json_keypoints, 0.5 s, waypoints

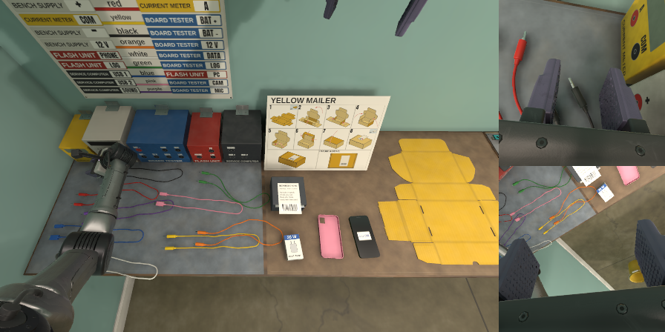R 613 25 643, 0 0 -100, 0 -100 0, 94. L 332 724 78, -34 78 -52, 92 40 1, 40. Base. Camera 219 28 823, 43 21 -88, 43 -90 0
{"right": {"points": [613.3, 24.9, 763.0, 613.5, 81.8, 643.0, 613.5, -32.2, 643.0]}, "left": {"points": [373.3, 630.6, 140.8, 359.8, 736.6, 78.5, 304.8, 712.4, 78.2]}, "base": [0.0, 0.0, 0.000]}

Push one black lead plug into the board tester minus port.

{"right": {"points": [613.2, 24.9, 762.6, 613.2, 81.9, 642.6, 613.1, -32.1, 642.6]}, "left": {"points": [385.5, 635.1, 124.7, 366.5, 739.6, 61.2, 312.9, 712.4, 61.0]}, "base": [0.0, 0.1, 0.000]}
